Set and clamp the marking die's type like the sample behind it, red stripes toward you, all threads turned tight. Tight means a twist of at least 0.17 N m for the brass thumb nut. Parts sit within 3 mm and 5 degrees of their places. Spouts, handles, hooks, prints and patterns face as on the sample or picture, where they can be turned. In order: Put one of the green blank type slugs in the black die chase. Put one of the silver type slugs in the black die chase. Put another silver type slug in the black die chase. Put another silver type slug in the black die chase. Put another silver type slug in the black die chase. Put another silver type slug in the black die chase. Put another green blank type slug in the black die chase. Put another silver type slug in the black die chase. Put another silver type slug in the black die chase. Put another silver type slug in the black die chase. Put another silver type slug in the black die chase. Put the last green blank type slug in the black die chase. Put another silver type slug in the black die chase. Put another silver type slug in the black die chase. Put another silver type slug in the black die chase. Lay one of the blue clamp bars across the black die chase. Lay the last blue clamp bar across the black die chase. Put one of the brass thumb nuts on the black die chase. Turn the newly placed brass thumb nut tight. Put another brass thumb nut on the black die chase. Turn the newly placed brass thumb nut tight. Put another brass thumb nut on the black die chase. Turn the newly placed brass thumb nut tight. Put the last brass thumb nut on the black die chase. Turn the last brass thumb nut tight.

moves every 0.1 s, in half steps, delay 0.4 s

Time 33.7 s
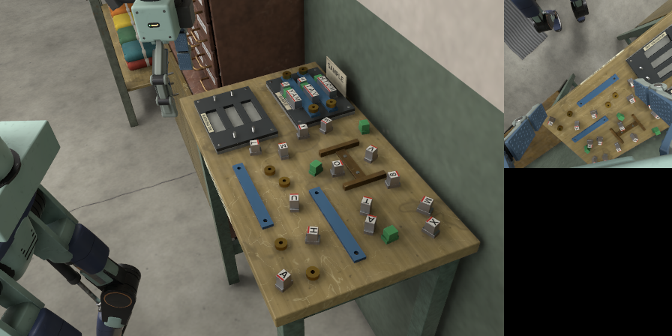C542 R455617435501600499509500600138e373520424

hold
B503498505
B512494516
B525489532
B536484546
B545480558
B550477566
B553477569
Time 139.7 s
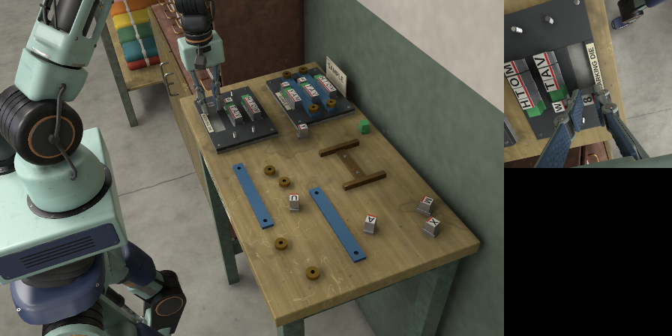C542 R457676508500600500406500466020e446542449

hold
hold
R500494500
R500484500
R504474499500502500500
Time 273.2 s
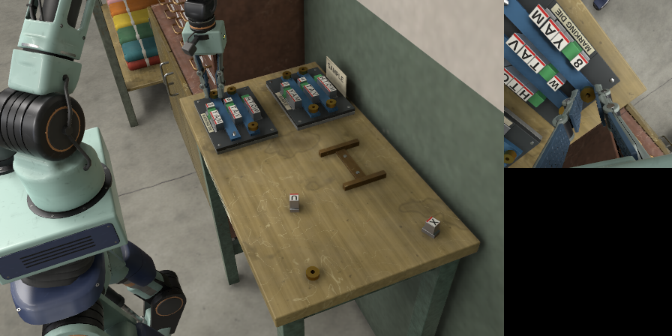C542 R458675523500600501402500520023e429546465

R501500498498602500500e464510519
R501500498498602500500
R501500498498602499500
R501500498498602499500
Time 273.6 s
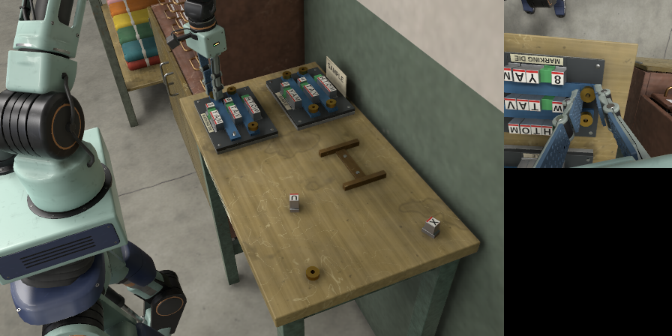C542 R458675523500600501453499588023e421546469

R501500498498602499500
R501500498498602499500
R504500499498604499500
R504500499498602500500
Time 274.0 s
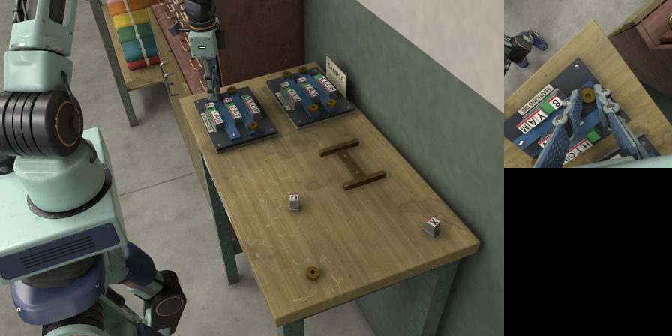C542 R458675523500600501519499598023e415548472

R504500499498602500500e466522519
R504500499498604499500
R504500499498600499500
R506500499500592498500
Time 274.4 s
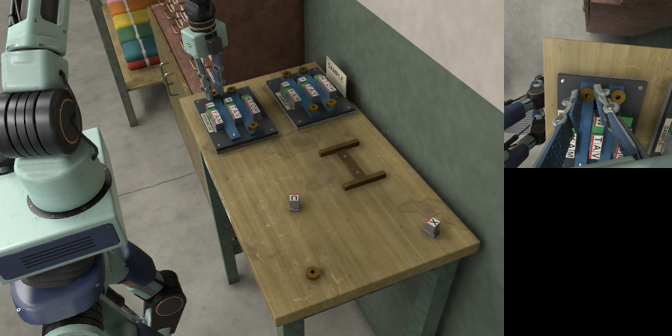C542 R458675523500600501583500556023e408551475

R506498499500582498500
R506498500498562499500
R506498500498542499500
R506498499500522498500
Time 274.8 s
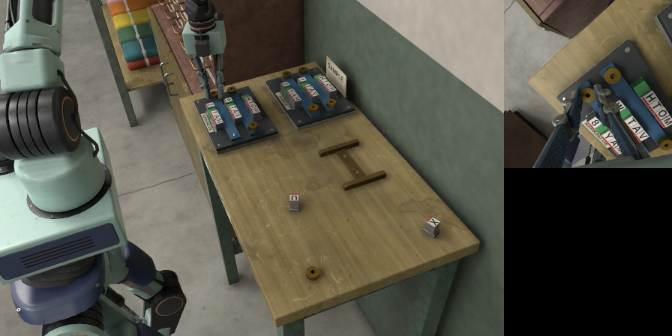C542 R458675523500600500597500474023e400556479

hold
hold
R504498499501490498512
R502498500501476498500
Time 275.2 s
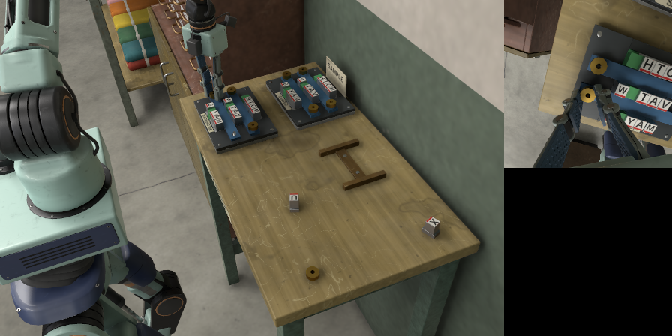C542 R458675523499600500579500439023e398558480

R500500498500442500500
R498502500500410500500e520486491
R498502500500398500500
R498500499500398500500
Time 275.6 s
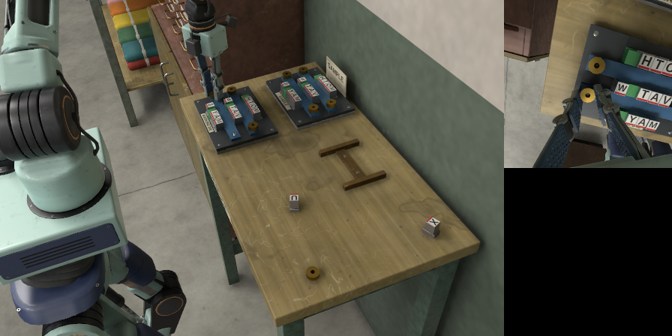C542 R458675523500600500578500438024e397558480

R500500500500396500500
R500500500500396500500
R500500500500394502500
R500498500500396502500
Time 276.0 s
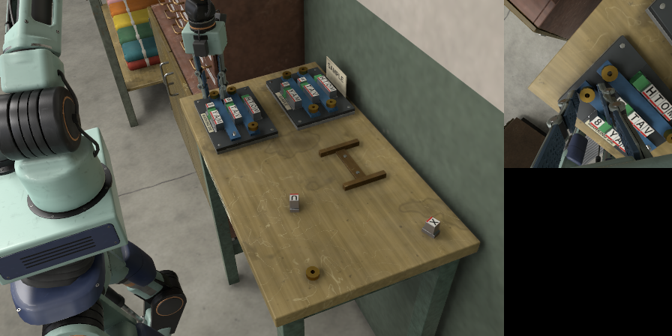C542 R458675523500600500600500490035e401555478

R500500500500396500500
R498500500502396500500
R500500500500396502500e528490487
R500500500500398502500
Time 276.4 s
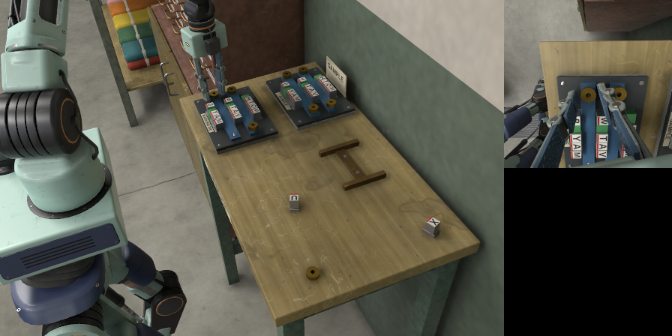C542 R458675523500600500577500564035e409551475

R498500500500398500500
R500500498500398500500
R500500500500396502500
R500500502500396502500
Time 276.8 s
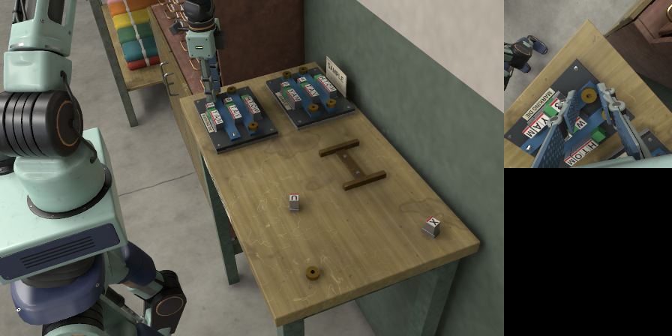C542 R458675523500600500508500600035e416548472

R500498500502396500500
R500500498502398500500
R500500498500398502500
R500500500500398502500
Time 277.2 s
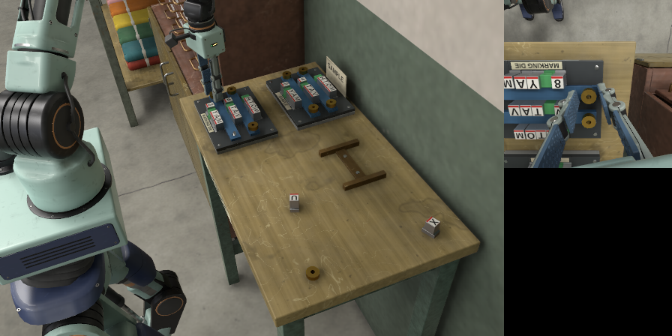C542 R458675523500600500428500569035e425546468

R500500500500396500500e526500489
R498500500500396500500
R498500500500398500500
R500500500502396501500
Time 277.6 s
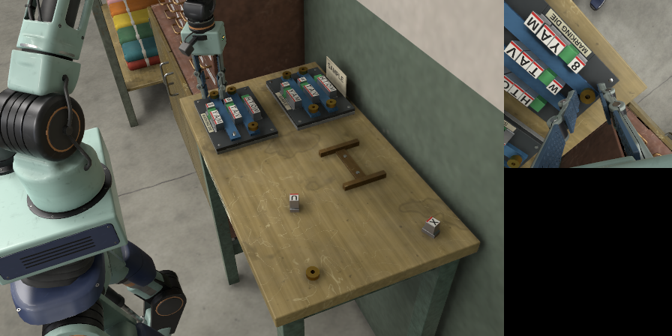C542 R458675523500600500400500498035e432545464

R500500500502396501500
R500500500500398500500
R500500500500396500500
R500500500500396502500e528508487
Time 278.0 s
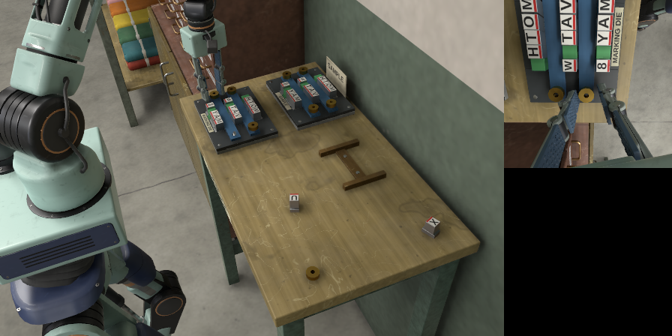C542 R458675523500600500424500435035e436546462

R500500500502396501500
R498500500502396500500
R500500500500398500500
R500500500500398502500
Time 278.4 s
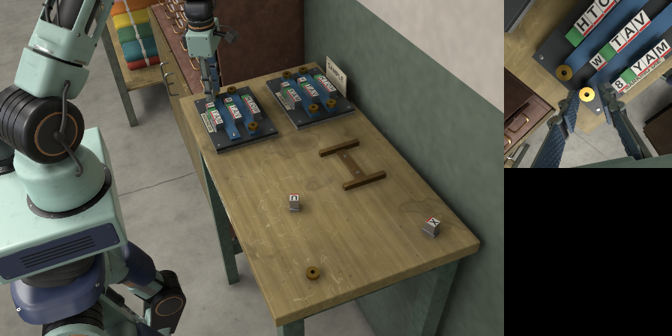C542 R458675523500600500493500400035e444547459

R500500500502406501500
R500500498502418500500
R500500500500438500500
R500500502500460500500
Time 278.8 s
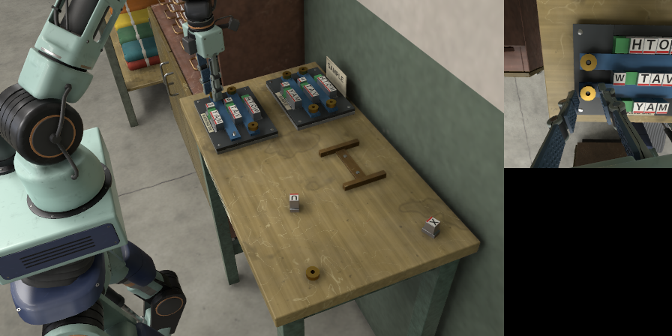C542 R458675523500600500573500431035e452550455

R500500500500478500500
hold
hold
hold
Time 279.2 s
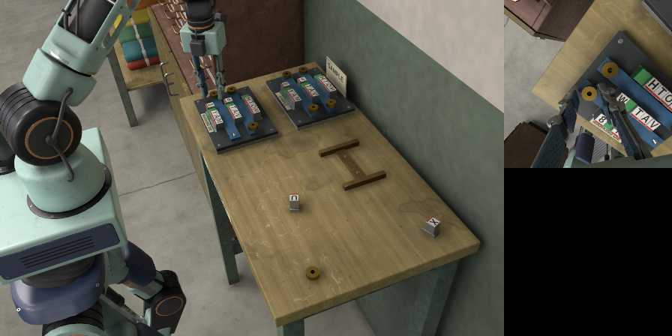C542 R458675523500600500598500480035e457553453

R500502500500510500480
R500502500500524500500
R500502500500556500500
R498502500500588500500
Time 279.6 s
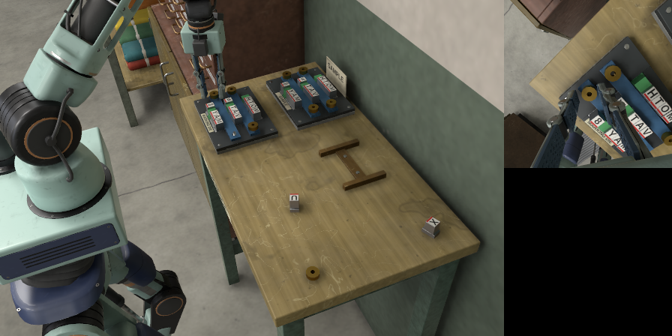C542 R458675523500600500599500486035e457553452

R496500501498600500500
R496502501498604500500
R498502500500604500500
R498502500500604500500
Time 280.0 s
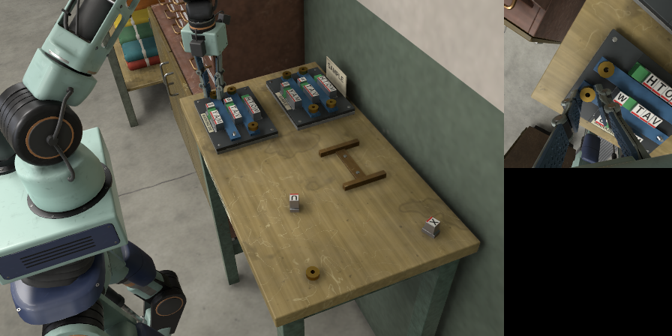C542 R458675523500600500590500456025e455552453

R498502499498606500500
R498502499498604500500
R498502499498604499500
R500502498496604499500
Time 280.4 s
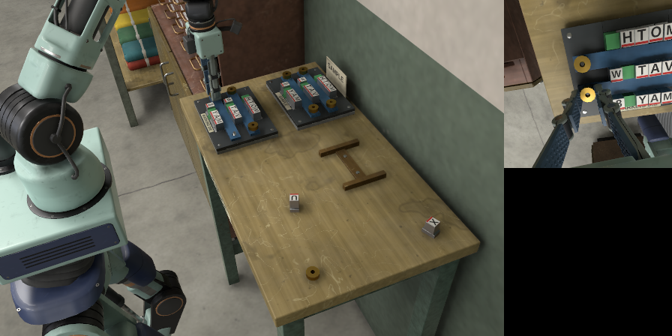C542 R458675523500600500533500406024e449549456

R499502496496604501500
R499502496498604500500
R499502496498606500500
R499502496498604500500
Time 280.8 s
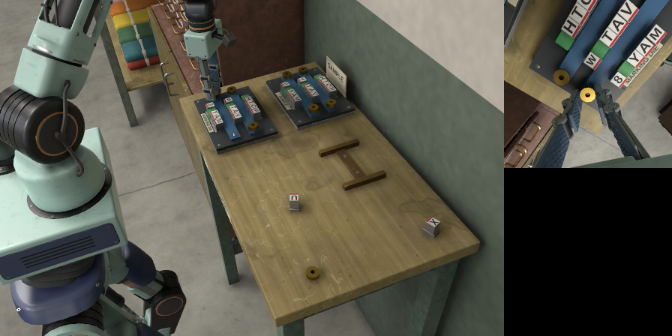C542 R458675523501600501448501415024e440546460

R499502494496604501500
R497502495496602501500
R497502495498604500500
R497502495499606502500
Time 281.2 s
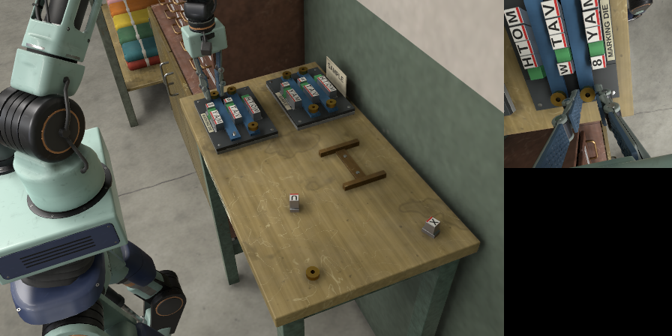C542 R458675523501600501402501478024e433546463

R497502495499604502500
R497500495499602502500
R497500495498604500500
R495500497498604500500e462508520
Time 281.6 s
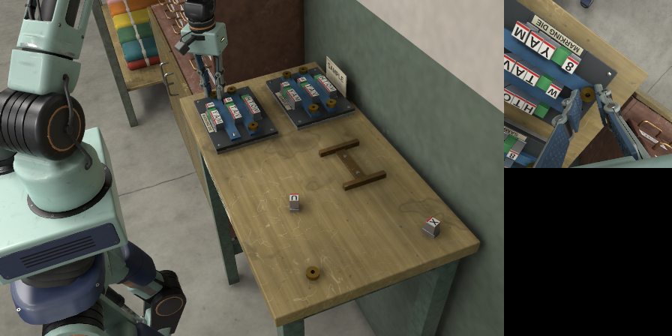C542 R458675523501600501411500545024e428546466

R495500497498604500500
R495500497498604500500
R495500497499602502500
R496500499499602502500
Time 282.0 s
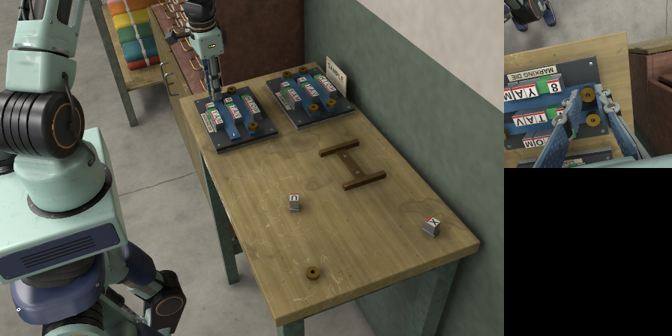C542 R458675523501600501469499595024e422546469

R496500499498604500500
R498500499498604500500
R498500500498604500500e462520520
R498500500498602500500
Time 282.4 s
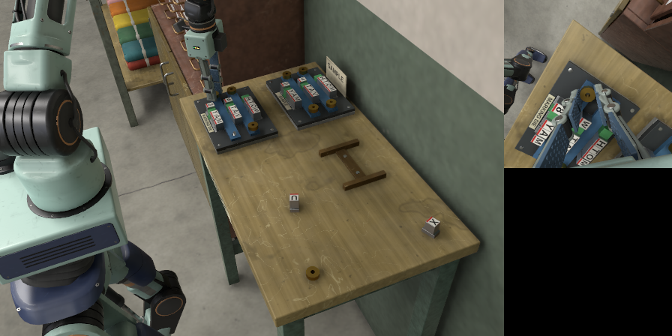C542 R458675523500600501554499584024e413549473

R498500500498602500500
R500500500500602500500
R500500502500592500500
R502500501500580500500
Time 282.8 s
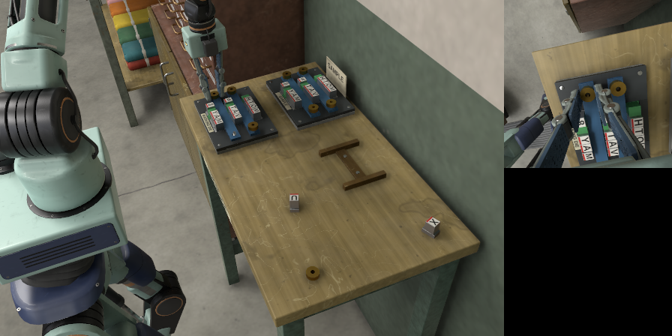C542 R458675523500600500598499522024e405552477

R502500501500564500500
R502500501500544500500
R502500501500522500500
hold
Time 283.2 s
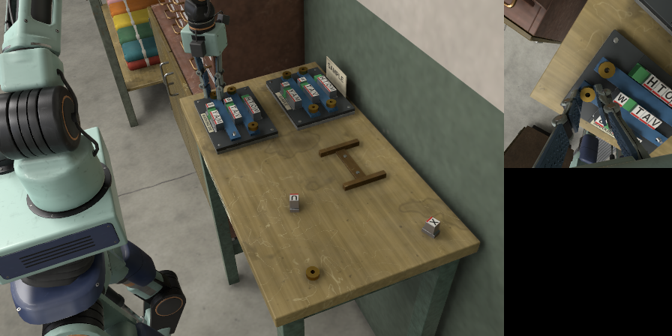C542 R458675523500600500592500460024e400555479

hold
R502500501500490500510
R502500500500476500500
R502500500500442500500e513490493
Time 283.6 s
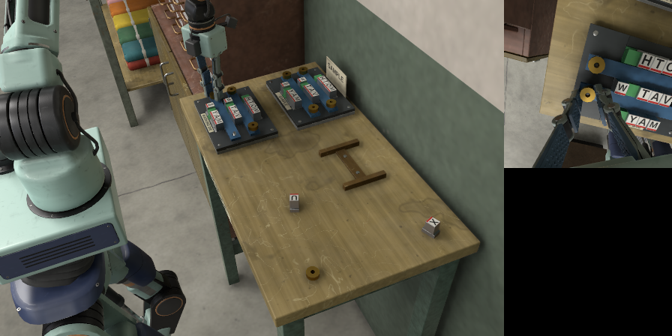C542 R457675523500600500577500436024e398557480

R500500498500412500500
R500500500500398500500
R502500500502394500500
R500500500500396502500
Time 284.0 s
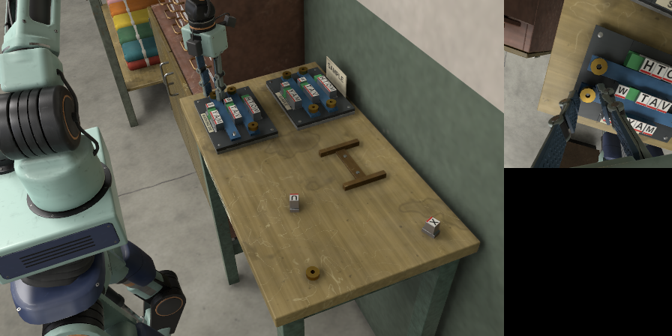C542 R458675523500600500589500454034e399556479

R500498500500396502500
R500500500500396500500
R500500498500398500500e526488487
R500500500500398500500
